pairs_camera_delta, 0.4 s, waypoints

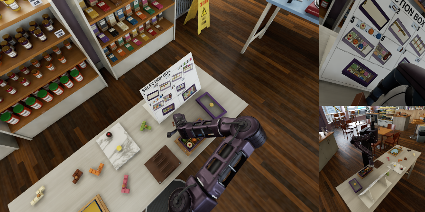R 98 100 901, 5 40 92, -20 -89 40, 2, tips 13 28 105, 14 49 106, 6 37 56, -8 35 49, -18 34 45. Base. Camera 1008, -6 -43 -90

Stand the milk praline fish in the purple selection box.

position x=+55 y=-4 z=+14 rotation rx=+1.1 ry=+8.8 rz=+18.2 grip=-2 thumb thumb_x=+1 thumb_y=+5 thumb_z=-1 index index_x=+1 index_y=-5 index_z=-1 middle middle_x=+0 middle_y=+0 middle_z=+1 ring ring_x=+0 ring_y=+0 ring_z=+1 little little_x=+0 little_y=+0 little_z=+0
